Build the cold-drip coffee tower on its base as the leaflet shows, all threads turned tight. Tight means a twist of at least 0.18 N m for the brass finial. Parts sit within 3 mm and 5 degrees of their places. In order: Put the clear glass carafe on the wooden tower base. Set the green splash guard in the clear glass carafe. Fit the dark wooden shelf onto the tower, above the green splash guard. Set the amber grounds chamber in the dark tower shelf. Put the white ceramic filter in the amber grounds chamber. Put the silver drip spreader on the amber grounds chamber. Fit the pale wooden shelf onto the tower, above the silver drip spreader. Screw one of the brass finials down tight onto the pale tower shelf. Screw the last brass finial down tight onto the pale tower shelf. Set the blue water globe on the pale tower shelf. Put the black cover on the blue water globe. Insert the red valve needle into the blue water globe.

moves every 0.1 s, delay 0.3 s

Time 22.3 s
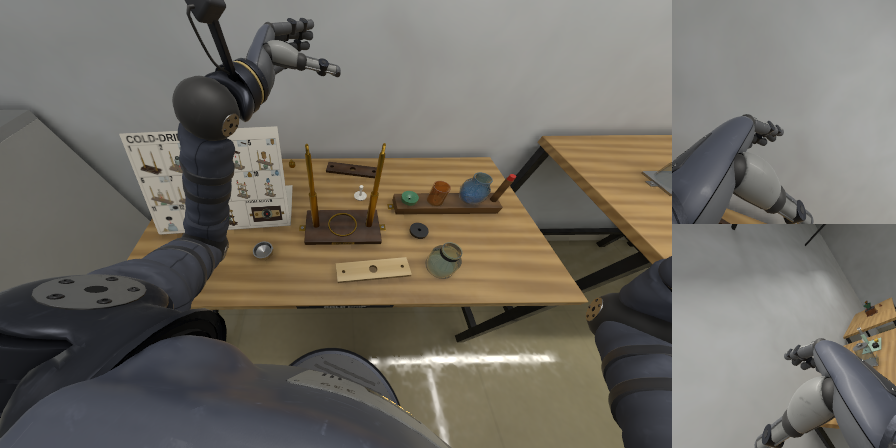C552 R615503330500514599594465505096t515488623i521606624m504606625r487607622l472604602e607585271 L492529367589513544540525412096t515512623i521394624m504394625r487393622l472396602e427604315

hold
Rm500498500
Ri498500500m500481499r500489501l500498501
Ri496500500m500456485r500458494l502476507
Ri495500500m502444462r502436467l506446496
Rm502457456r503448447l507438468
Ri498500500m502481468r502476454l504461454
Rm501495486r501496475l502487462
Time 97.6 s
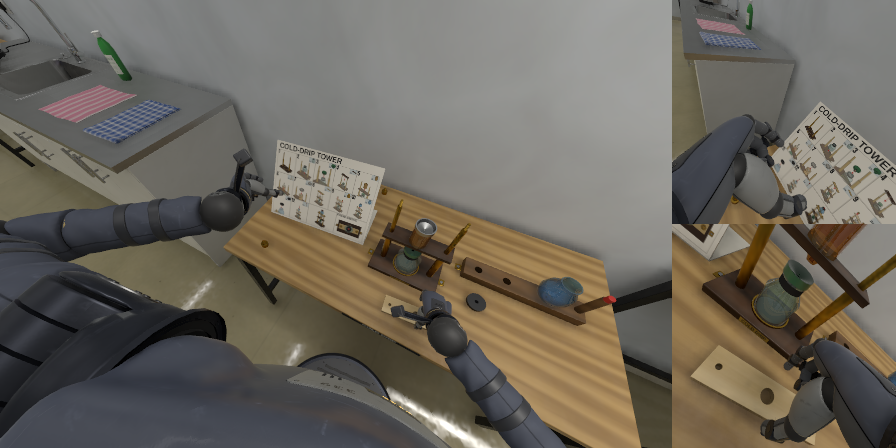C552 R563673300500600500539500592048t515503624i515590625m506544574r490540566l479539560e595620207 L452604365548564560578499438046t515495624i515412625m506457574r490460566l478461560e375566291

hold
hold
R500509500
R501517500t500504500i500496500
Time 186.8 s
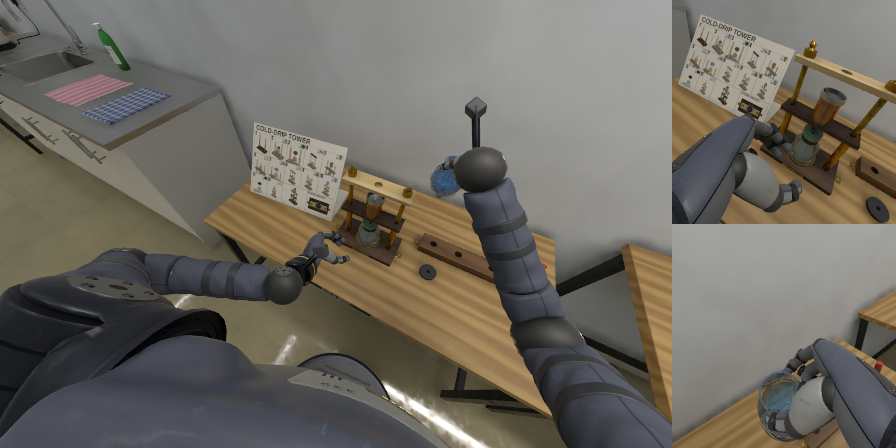C552 R573587367484569571598500522031t514515624i514577625m506545563r490542556l478542551e588604269 L504634331573564523530500405037t515479624i524427626m506427625r490460566l478461559e396599298

R451481506500488500500e479489518
R450491503500488500500e479494513
R452498500500489500500e480498509
R460504498500491501500e484503504
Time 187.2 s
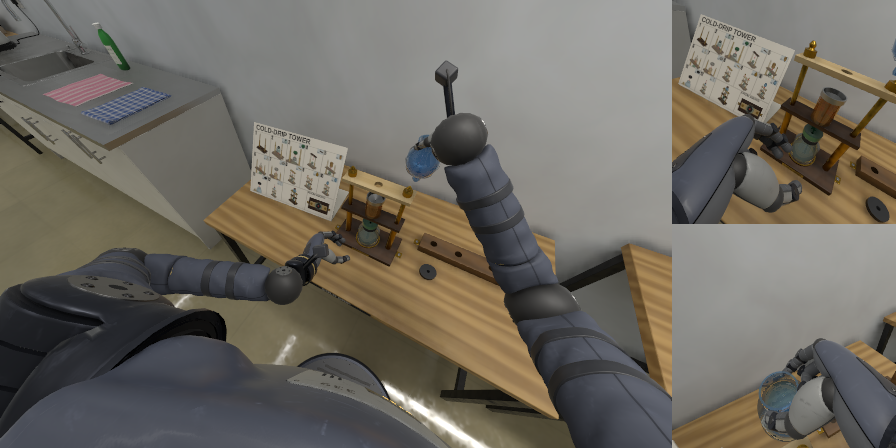C552 R553576371474569567593500536031t514515624i514577625m506545563r490543556l478542551e585594280 L504634331573564523530500405037t515479624i524427626m506427625r490460566l478461559e396599298

R471507498500493501500e489504501
R484509499500495500500
R493507500
R499504500
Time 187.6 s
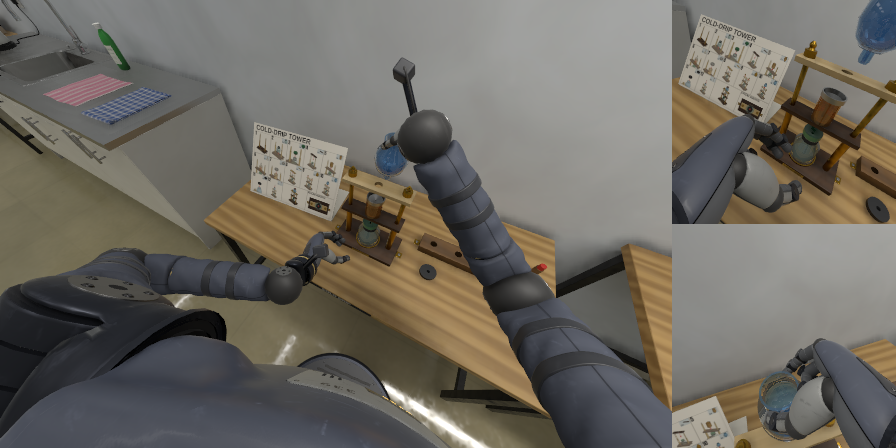C552 R533577371463569562586500551031t513515624i514577625m506545563r490543556l478542551e575593285 L504634331573564523530500405037t515479624i524427626m506427625r490460566l478461559e397599298

R500501499
hold
hold
R500503500500500501500
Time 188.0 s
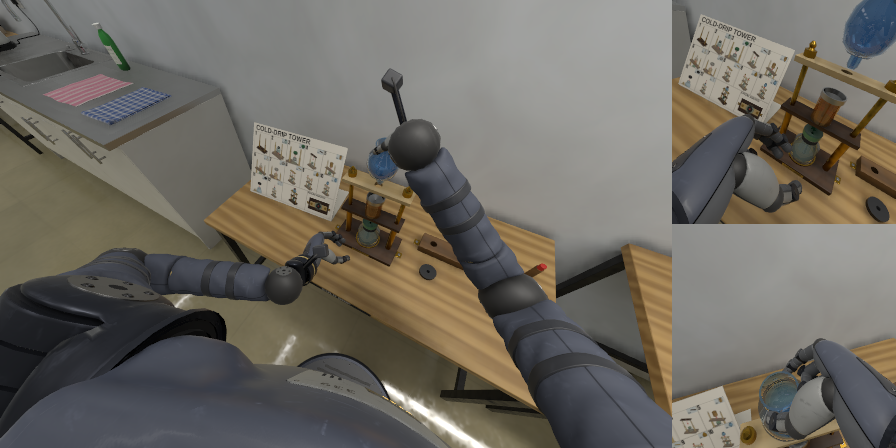C552 R531579371462569561585500553031t513515624i514577625m506545563r490543556l478542551e574594284 L504634331573564523530500405037t515479624i524427626m506427625r490460566l478461559e396599298

R500507500500500502500
R500509500
R500509500
R500510499
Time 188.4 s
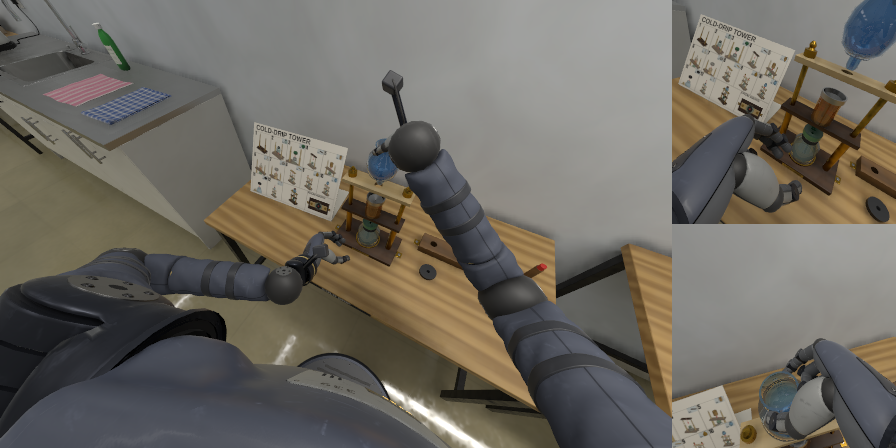C552 R531580371461569561585501553031t513515624i514577625m506545563r490543556l478542551e575595284 L504634331573564523530500405037t515479624i524427626m506427625r490460566l478461559e396599298

R501511499
R501510500t503523496
R501508500
hold
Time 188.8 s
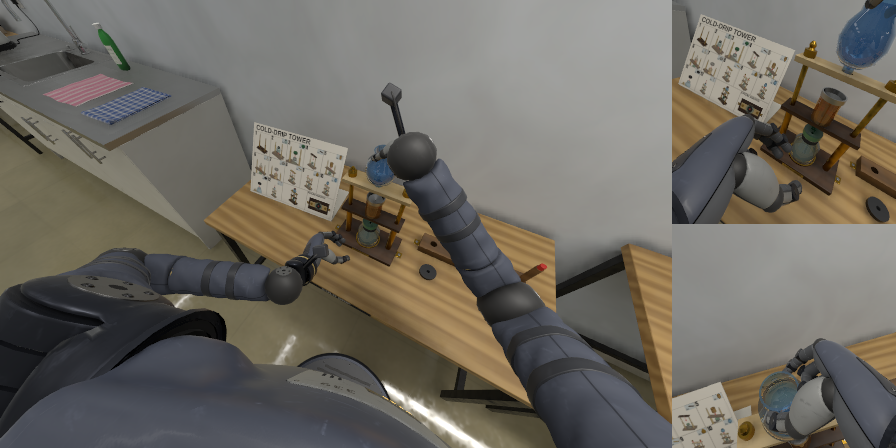C552 R530584371461569561585502553031t513515624i514577625m506545563r490543556l478542551e575598282 L504634331573564523530500405037t515479624i524427626m506427625r490460566l478461559e396599298

hold
hold
R500500500t501512499i501489499
Rt499500500i500499500
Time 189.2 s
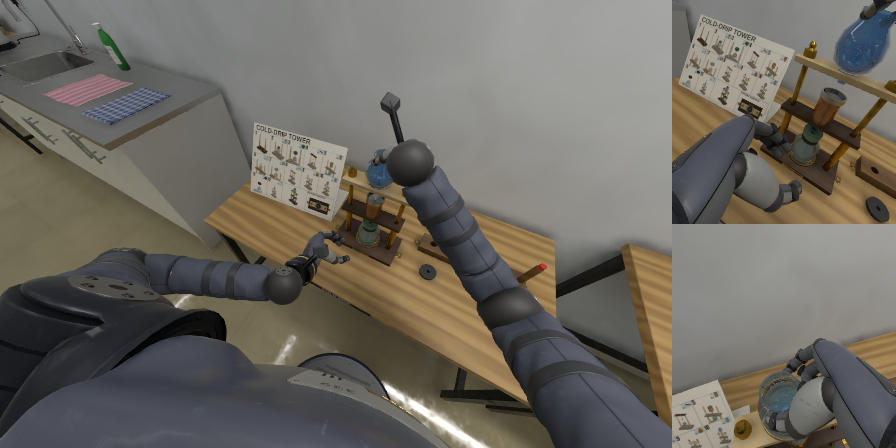C552 R531587371461568561585501553033t513513624i514578625m506545563r490543556l478542551e575599280 L504634331573564523530500405037t515479624i524427626m506427625r490460566l478461559e396599298

Rt500499500i500502500
Rt500497500i500503500
Rt500497500i500503500
R501499498t500493500i500507500m500499503r500499502l500499501
R505491491t501495500m500500506r500500504l501497503
R511485484t501498500i500504500m500500506r500499505l500498504e512498498
R517491478500501500500t502496500i501505500m500500506r500497505l501498506e518502491
R523504475500502500500t501496500m500499505r500497504e527505484
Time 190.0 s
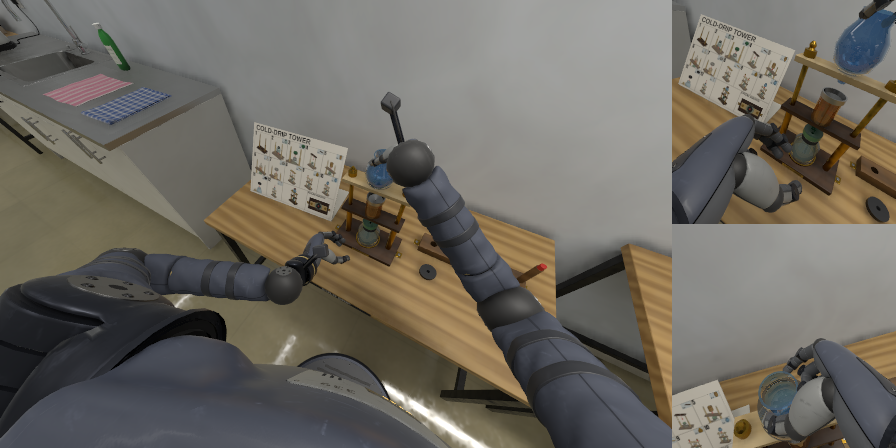C552 R531587371461569561585502552040t513509625i514584625m506544564r490543557l478542551e575599280 L504634331573564523530500405037t515479624i524427626m506427625r490460566l478461559e396599298

R526521475501502500500m500499505r500498503l501500504e534509474
R529535476501503500500r500500502e527520464
R528542477500505501500i500501500r500500502l500500502
R526544478500507501500
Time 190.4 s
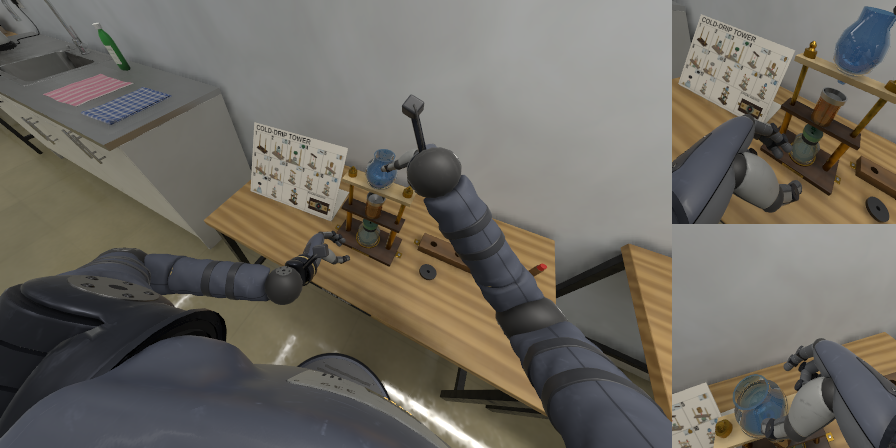C552 R539585361462568563586501551047t515504625i515589625m506544572r490540563l479539557e583600277 L504634331573564523530500405037t515479624i524427626m506427625r490460566l478461559e396599298

R524545479501509500500r500500502
R522547479501510500500e507518461
R520548480501512500500e503515465
R519549481500514500500e498514468
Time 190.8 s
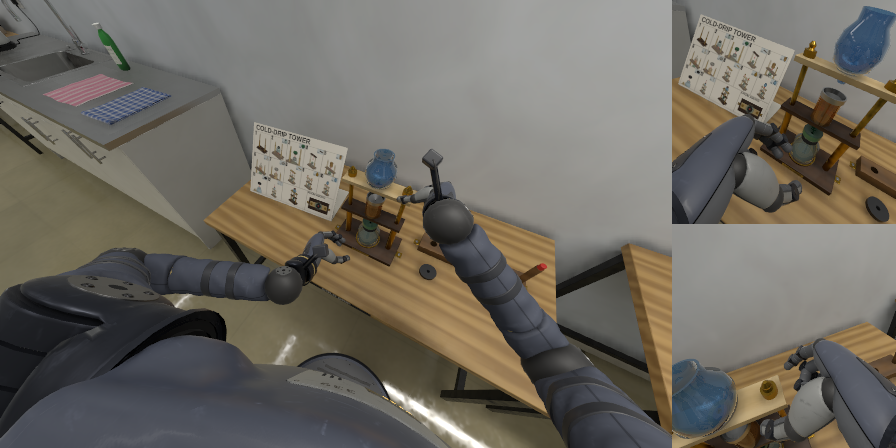C552 R551603352467567566590502543048t515503625i515590625m506543574r490540565l478539559e592609260 L504633331573564523530500405037t515479624i524427626m506427625r490460566l478461559e396599298

R519549481500514500500e495514470
R518549481501513499500e495512471
R518549480501512499500e495510473
R519548480500511500500e496508474
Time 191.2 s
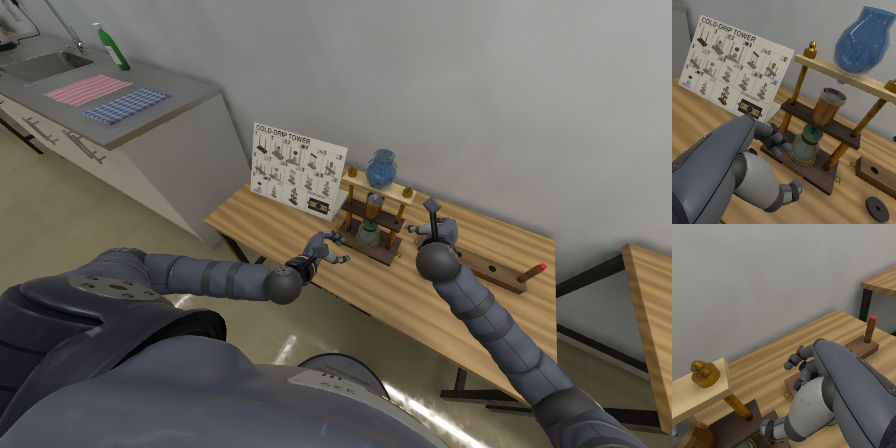C552 R560624343480567572597501526048t515503625i515590625m506543574r490540566l478539560e593617244 L504634331573564523530500405037t515479624i524427626m506427625r490460566l478461559e396599298

R519548479500510500500e496506476
R519548479500509500500e497505478
R518549480500508500500e496504480
R518547482501507500500e495504484
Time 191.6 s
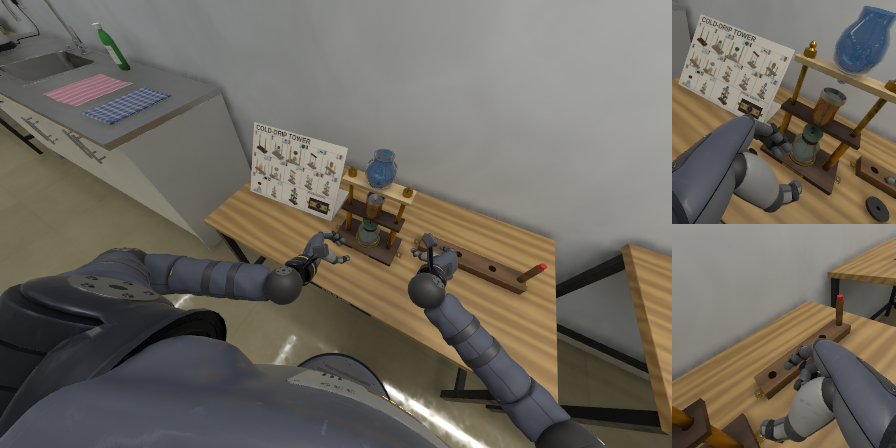C552 R569645335493566575600501509048t515503625i515590625m506543574r490540566l478539560e592621232 L504634331573564523530500405037t515479624i524427626m506427625r490460566l478461559e396599298

R515540487501506500500e494503491
R511532492500505500500e494503497
R507521498
R503512502
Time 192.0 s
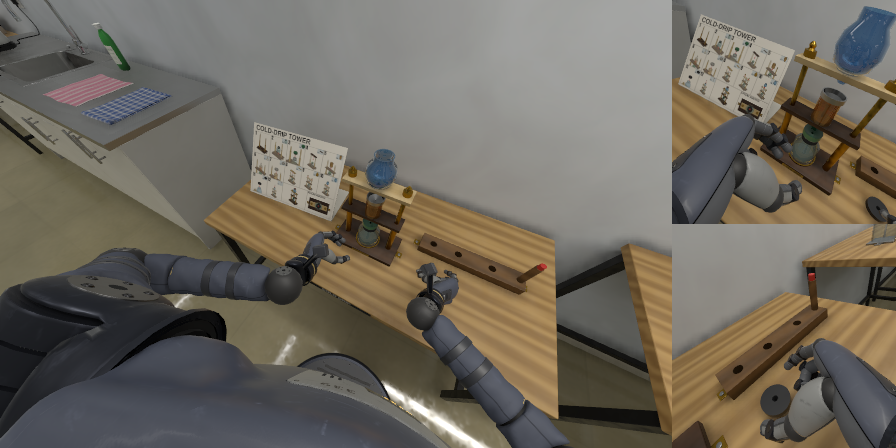C552 R577666327501565576600500498048t515503625i515590625m506543574r490540566l478539560e590623223 L504634331573564523530500405037t515479624i524427626m506427625r490460566l478461559e396599298

hold
hold
hold
R501506507
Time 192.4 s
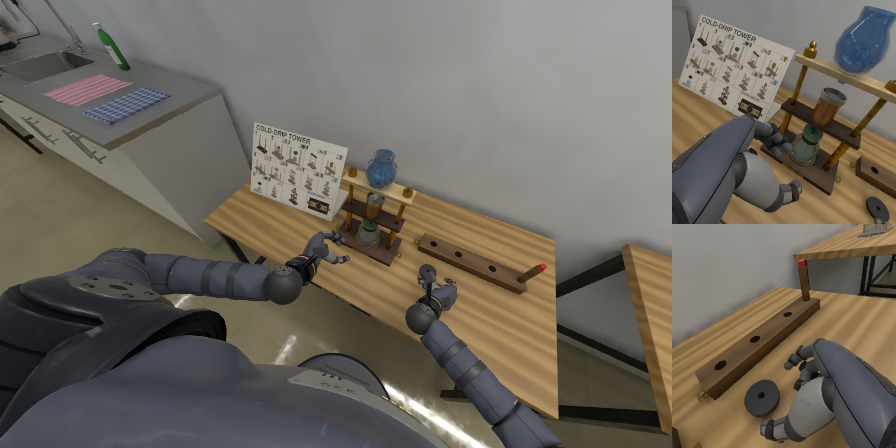C552 R580674326504565576600500495048t515503625i515590625m506543574r490540566l478539560e588624223 L504634331573564523530500405037t515479624i524427626m506427625r490460566l478461559e396599298

R502512514500501499500
R502513516
R500512514t500503500i500496500
R500510512t500504500i500495500
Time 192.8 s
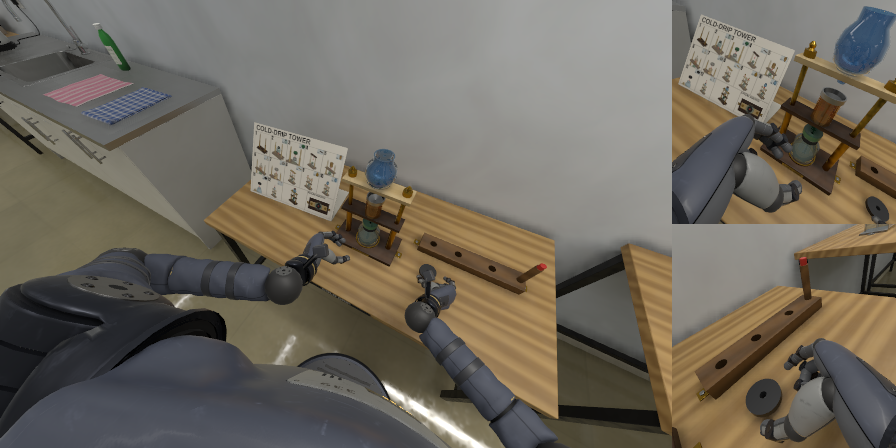C552 R580676328504565576600500494048t515503625i515590625m506543574r490540566l478539560e587624224 L504634331573564523530500405037t515479624i524427626m506427625r490460566l478461559e396599298

R501509510t500504500i500495500
R501507508t500504500i500495500
R501504505t500504500i500495500
R500502502t500504500i500495500
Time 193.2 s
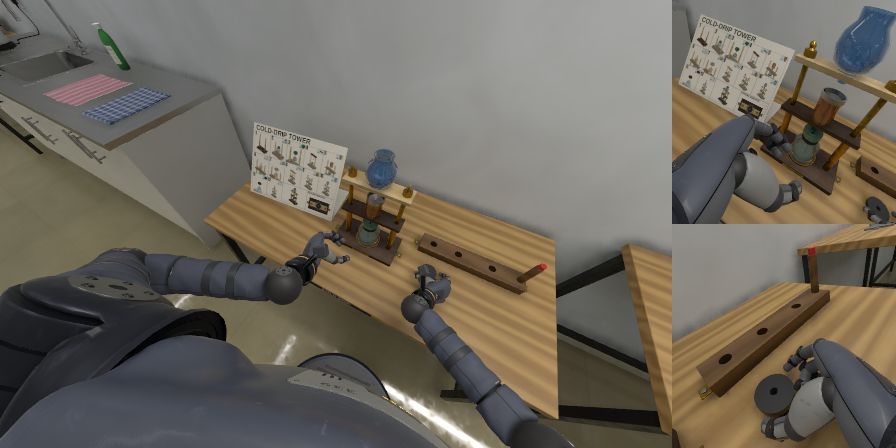C552 R581681334505565576600499494044t515506625i515586625m506543574r490540566l478539560e583625230 L504634331573564523530500405037t515479624i524427626m506427625r490460566l478461559e396599298

Rt500503500i500495500
Rt500503500i500495500
Rt500499500i499500500
Rt500504500i500495500m500500499r500501499
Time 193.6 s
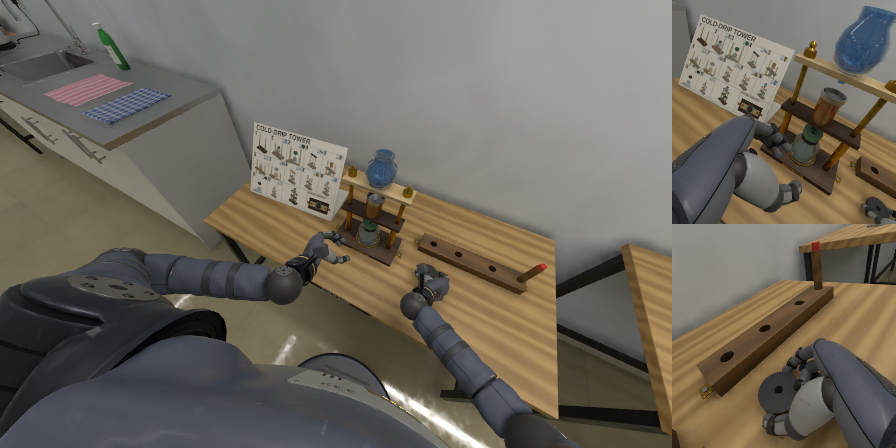C552 R581682336505565576600500494037t515510625i515581625m506543574r490540566l478539560e582625232 L504634331573564523530500405037t515479624i524427626m506427625r490460566l478461559e396599298

Rt501510499i501490499m500500497r500500497l501500497
R500500500t501515498i502486498
Rm500500497r500500497
R500497500t500516498i501485497m500500497r500500497l501501497
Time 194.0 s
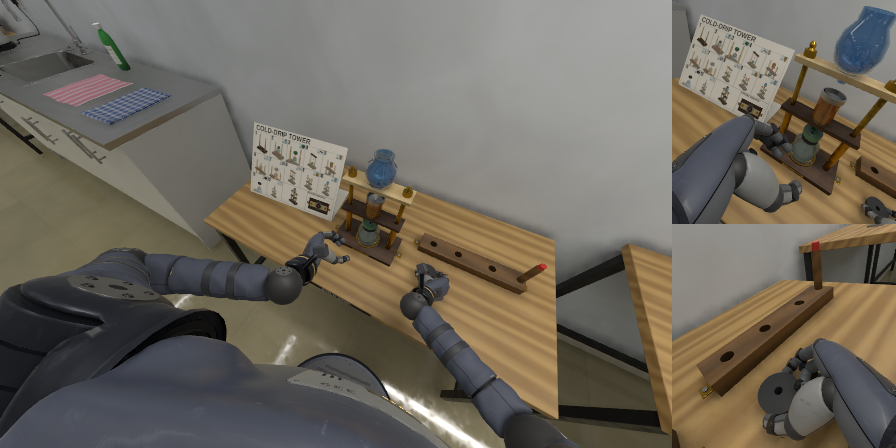C552 R581682336505565576600500494036t515510625i515579625m506543574r490540566l478539560e582625232 L504634331573564523530500405037t515479624i524427626m506427625r490460566l478461559e396599298

R499486501i501485498m500500497r500500497
R498474501m500500497r500500497e511496497
R496464502500498500500m500500497r500500497l500500498
R495458504500497500500
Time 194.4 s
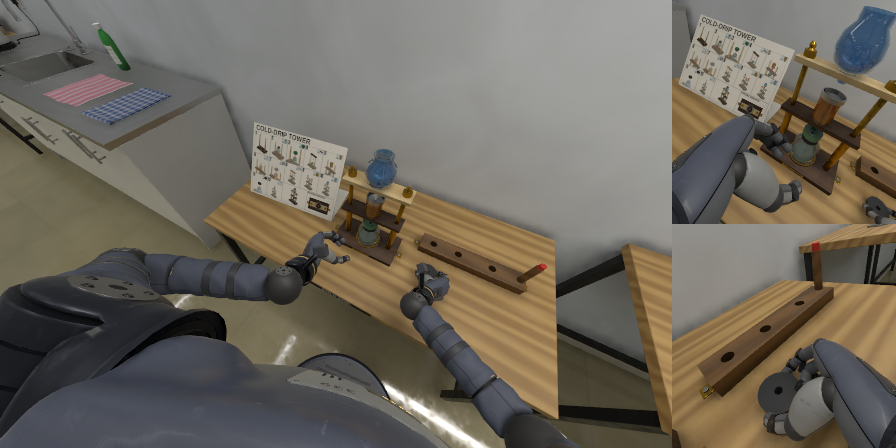C552 R581681336505565576600499494034t515512624i515578625m506543570r490540562l479540556e582625232 L504634331573564523530500405037t515479624i524427626m506427625r490460566l478461559e396599298

R492452507500496500500t502516499m500500497r500501497l500500498
R489448508500495500500e511494506
R487446509500495500500e511493511
R487446509500495500500m500501498r500501499l500501499e508493513
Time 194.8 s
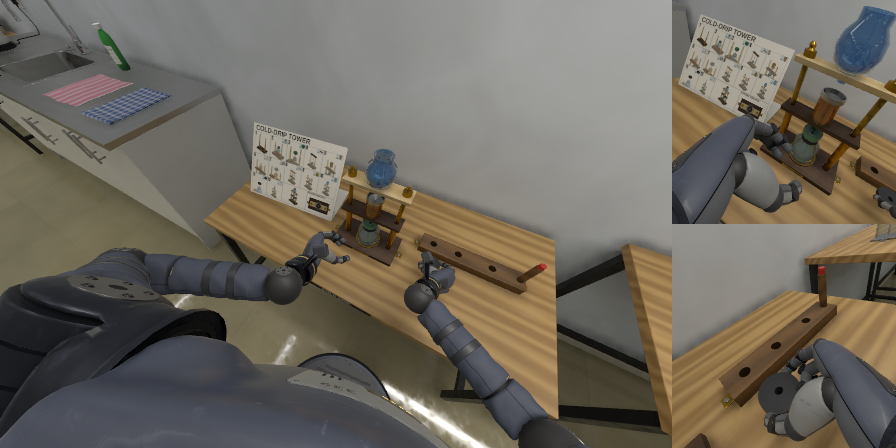C552 R579665337503566575600500497034t514512624i515578625m506543566r490540559l479540553e586624231 L504634331573564523530500405037t515479624i524427626m506427625r490460566l478461559e396599298

R487446509500494500500e505494516
R485446510501494500500e503493519
R484447510501494500500m500501499r499501499l500501499e501493523
R484447510500494500500e499491526
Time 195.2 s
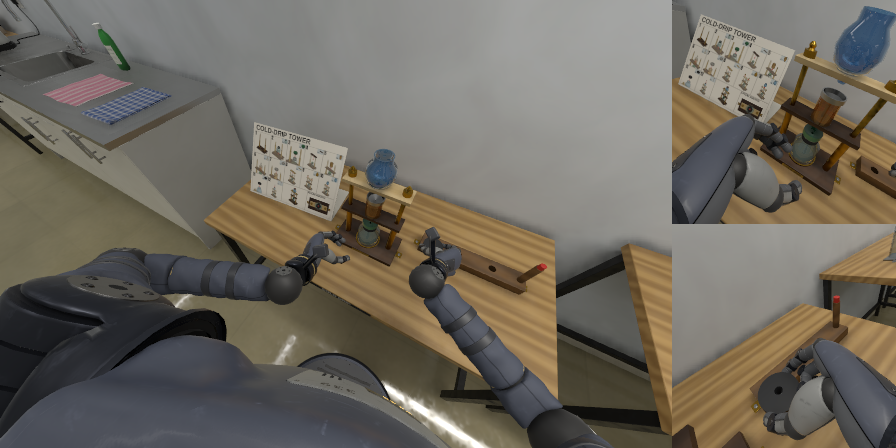C552 R573642341497566575600500504034t515512625i515578625m506544564r490541557l479541552e590621235 L504634331573564523530500405037t515479624i524427626m506427625r490460566l478461559e396599298

R484447510500494500500e498490529
R483447510500493500500e496488531
R482448510500493500500e494487533
R481448511500493500500e493484536
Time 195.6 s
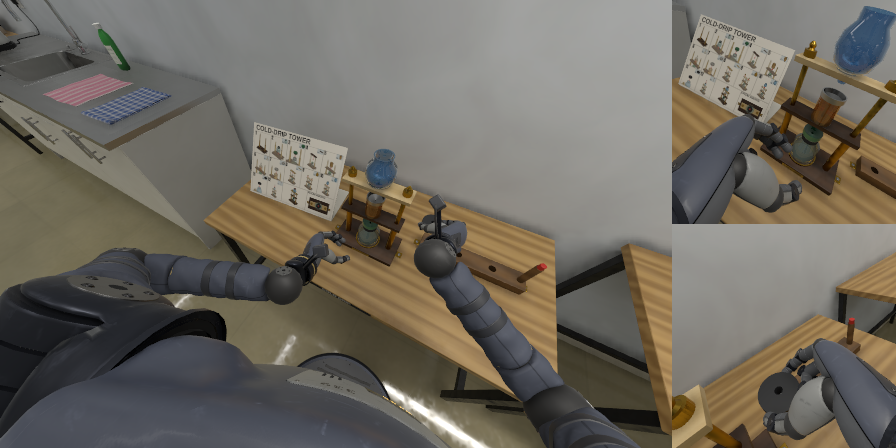C552 R566619345490566575599500513034t515512625i515578625m506545563r490542556l478542551e591618244 L504634331573564523530500405037t515479624i524427626m506427625r490460566l478461559e396599298

R479450514500493500500e491481537
R477452517501492500500e488478537
R473456521501490500500e485477536
R469463524500489500500e483477534
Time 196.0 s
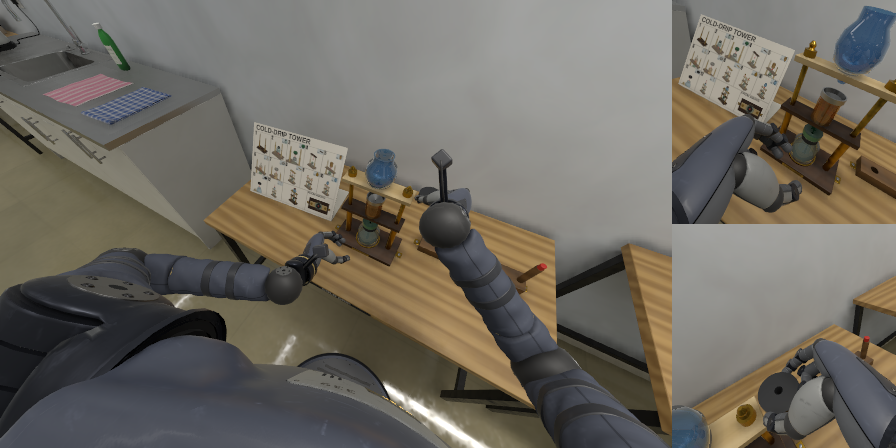C552 R558596350482566573597500524034t515512625i515578625m506545563r490542556l478542551e589612259 L504633331573564523530500405037t515479624i524427626m506427625r490460566l478461559e396599298

R465474530500487500500e482480529
R464486533501487500500e482484522
R468497530501489500500e484490515
R475504523501491500500e488494508
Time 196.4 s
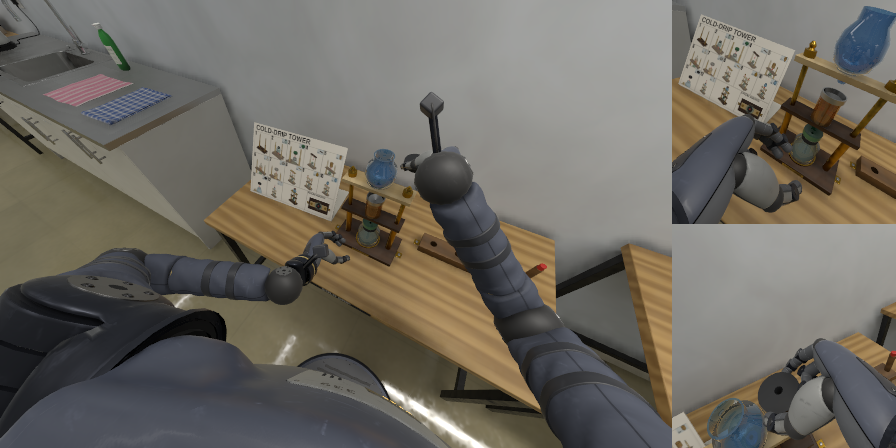C552 R545579359472566570593500538034t515512625i515578625m506545563r490542556l478542551e582602275 L504634331573564523530500405037t515479624i524427626m506427625r490460566l478461559e396599298

R486507513
R495508505500498500500
R499506501
Rt500516498r500501500
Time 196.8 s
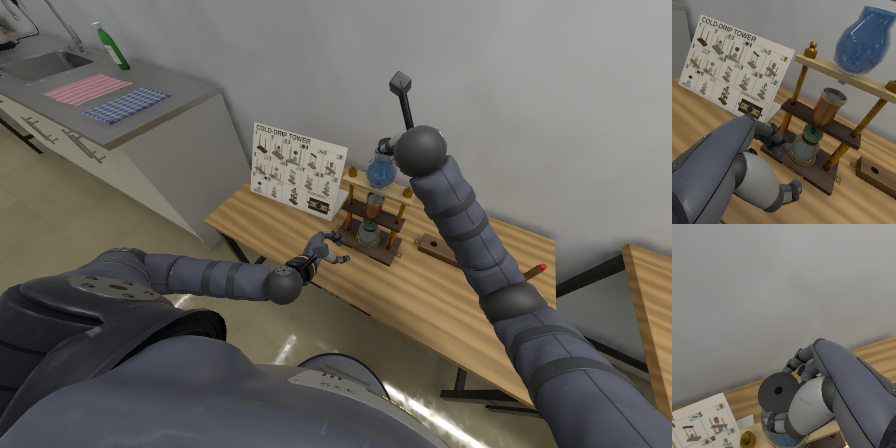C552 R532578371461565565586499552034t515512625i515578625m506545563r490542556l478542551e575597282 L504634331573564523530500405037t515479624i524427626m506427625r490460566l478461559e397599298

hold
hold
R500502500501500501500
R500505500
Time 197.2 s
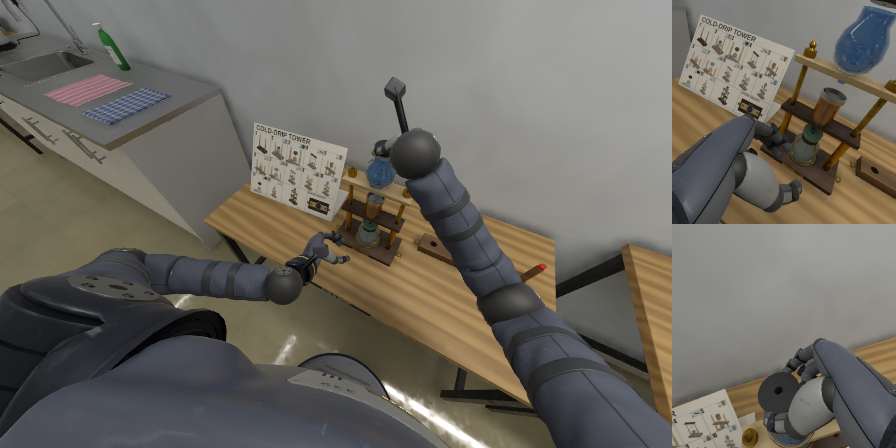C552 R531580371461566565585499552034t515512625i515578625m506545563r490542556l478542551e575598282 L504634331573564523530500405037t515479624i524427626m506427625r490460566l478461559e396599298

R500507500
R500507500
R500506499
R500504499
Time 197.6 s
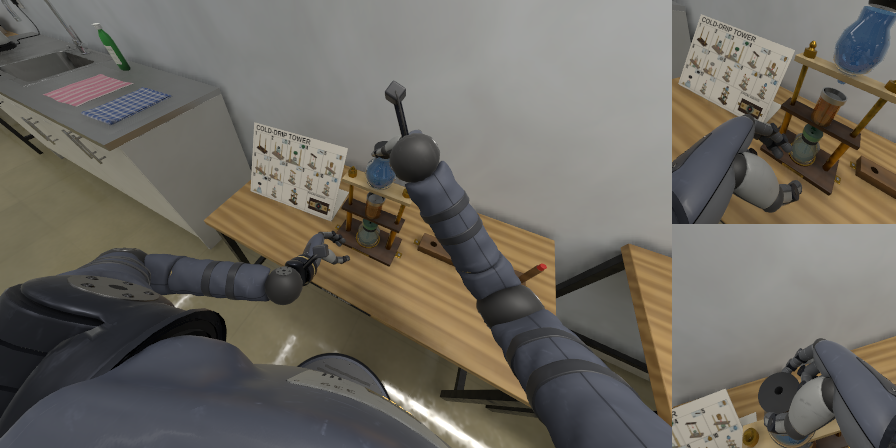C552 R531581372460565565585499552034t514512625i515578625m506545563r490543556l478542551e575599281 L504634331573564523530500405037t515479624i524427626m506427625r490460566l478461559e396599298

R500502499
hold
R500500500
hold
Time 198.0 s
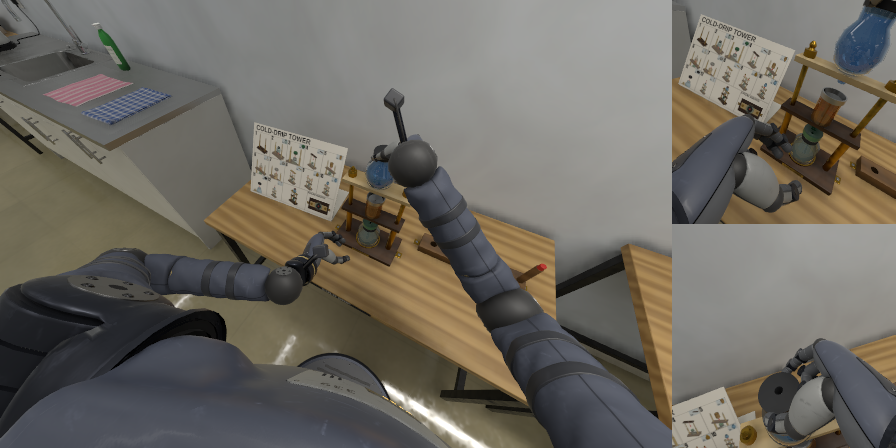C552 R531584371460565565585500552034t514512625i515578625m506545563r490543556l478542551e575600280 L504634331573564523530500405037t515479624i524427626m506427625r490460566l478461559e396599298

Rt501512499i501488499
Rt500504500i500496500
Rt500499500i500501500
Rt500498500i500502500
Rt500497500i500503500
Rt500496500i500504500
R501499498t500493500i500508500m500499505r500500503l500498504
R505492491t500496500m500498507r500499504l500499503
R511486484m500499508r500498507l501498506
